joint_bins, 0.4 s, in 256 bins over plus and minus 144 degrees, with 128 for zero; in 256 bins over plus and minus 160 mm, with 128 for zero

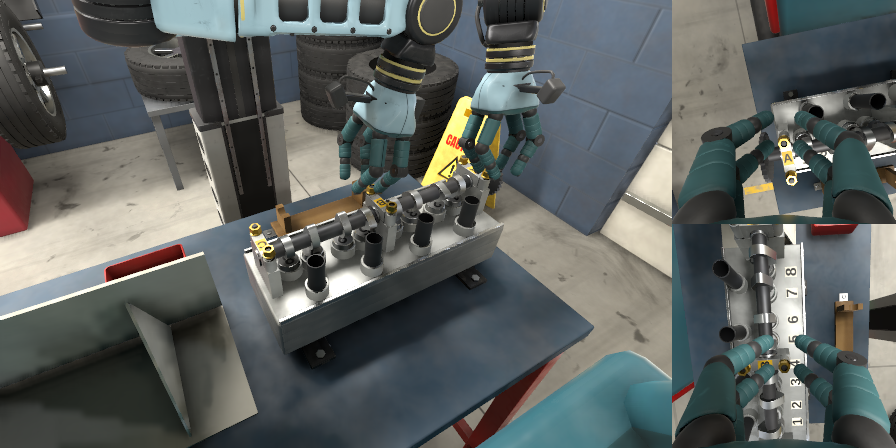R joints 81 -5 -94 73 -100 101 81, 423 44 203, -1 -29 -96, -100 4 0, 21, tips 19 -18 131, 19 19 131, -19 19 131, -19 -19 131. L joints 107 59 -123 114 -103 57 -44, 492 240 203, 28 -6 -96, -20 -98 0, 20, tips 19 18 131, 19 -18 131, -19 -19 131, -19 18 131. Torso joints 804. Base. Camera 796 -202 509, -66 35 -66, 48 88 0

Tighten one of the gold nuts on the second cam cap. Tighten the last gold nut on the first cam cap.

131 133 124 139 122 119 95 48 128 128 128 128 128 128 128 128 128 128 128 128 125 120 131 126 124 143 174 47 128 128 128 128 128 128 128 128 128 128 128 128 128 128 128 128
